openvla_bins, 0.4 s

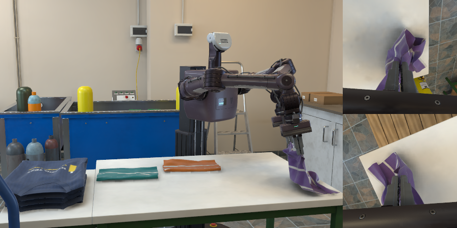R 514 151 1446, 21 98 3, -97 20 13, 3. L 532 121 1629, 19 98 -9, 97 -20 -13, 4. Base. Camera 1349, 0 -99 -16

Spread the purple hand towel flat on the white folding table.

126 82 139 129 163 99 13 153 80 143 134 161 99 8 128 128 128
